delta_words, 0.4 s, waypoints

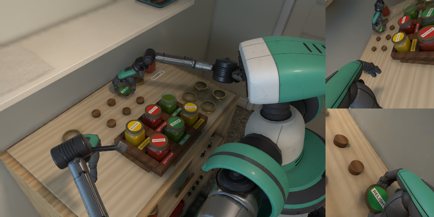R -151 777 939, -6 100 0, -99 -6 11, 59, tips 15 10 124, 24 86 126, 6 84 125, -10 40 63, -21 39 57. L -172 623 419, 0 100 0, 15 0 -99, 90, tips 15 6 124, 24 -99 126, 6 -99 126, -10 -40 66, -22 -39 59. Base. Camera 812, 3 69 72, 100 -4 0

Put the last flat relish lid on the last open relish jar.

R right 101 up 90 near 62 close 2t500500501i500499500m500500500r500500501l500500501 L right 0 close 1t500500500i500500500m500500500r500500500l501500499
